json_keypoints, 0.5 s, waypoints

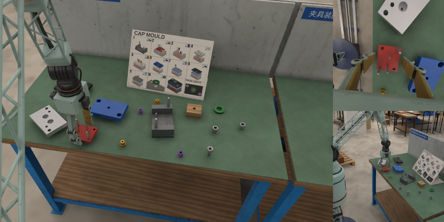R 701 193 46, 0 0 -100, 100 -6 0, 104. Base. Camera 10 -265 943, 69 9 -71, 15 -99 2
{"arm": {"points": [700.2, 192.8, 166.0, 638.8, 197.2, 45.7, 762.6, 189.3, 46.3]}, "base": [0.0, 0.0, 0.000]}

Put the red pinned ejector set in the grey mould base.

{"arm": {"points": [700.1, 192.8, 166.1, 654.1, 196.2, 45.9, 747.2, 190.3, 46.3]}, "base": [0.0, -0.1, 0.000]}
